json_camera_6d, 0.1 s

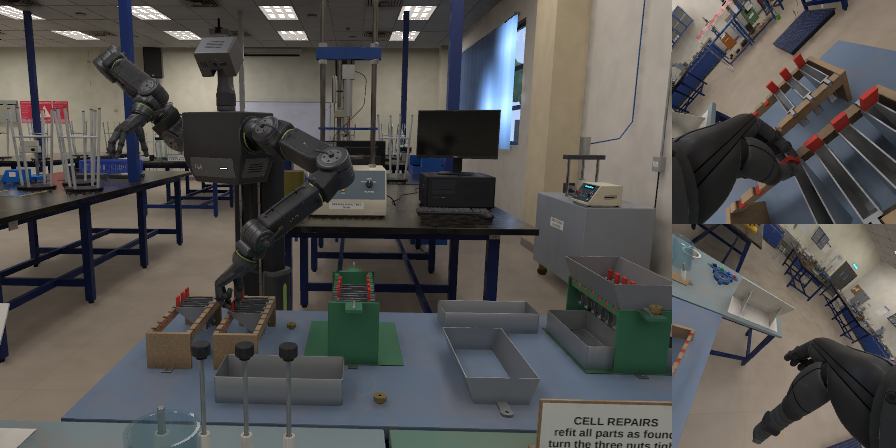R -584 -199 1520, -1 99 17, -54 14 -83, 81, tips 13 -10 103, 18 89 104, 3 90 105, -11 90 102, -24 88 86. L -273 212 1401, 13 98 17, 99 -12 -5, 4, tips 13 -29 105, 21 -45 106, 6 -46 105, -8 -34 55, -18 -33 50. Base. Camera 562, 1 -99 -17
{"right": {"position": [-0.584, -0.199, 1.520], "rotation": [0.840, 0.099, -0.534, -0.543, 0.141, -0.828], "gripper": 0.081, "thumb": [0.013, -0.010, 0.103], "index": [0.018, 0.089, 0.104], "middle": [0.003, 0.090, 0.105], "ring": [-0.011, 0.090, 0.102], "little": [-0.024, 0.088, 0.086]}, "left": {"position": [-0.273, 0.212, 1.401], "rotation": [0.024, -0.174, 0.984, 0.992, -0.120, -0.045], "gripper": 0.004, "thumb": [0.013, -0.029, 0.105], "index": [0.021, -0.045, 0.106], "middle": [0.006, -0.046, 0.105], "ring": [-0.008, -0.034, 0.055], "little": [-0.018, -0.033, 0.050]}, "base": [0.000, 0.000, 0.000]}

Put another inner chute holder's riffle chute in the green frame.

{"right": {"position": [-0.584, -0.199, 1.520], "rotation": [0.840, 0.098, -0.534, -0.543, 0.140, -0.828], "gripper": 0.081, "thumb": [0.013, -0.010, 0.103], "index": [0.018, 0.089, 0.104], "middle": [0.003, 0.090, 0.105], "ring": [-0.011, 0.090, 0.102], "little": [-0.024, 0.088, 0.086]}, "left": {"position": [-0.273, 0.168, 1.393], "rotation": [0.024, -0.174, 0.984, 0.992, -0.120, -0.046], "gripper": 0.000, "thumb": [0.015, -0.049, 0.098], "index": [0.019, -0.040, 0.103], "middle": [0.005, -0.037, 0.102], "ring": [-0.008, -0.034, 0.053], "little": [-0.017, -0.033, 0.048]}, "base": [0.000, 0.000, 0.000]}
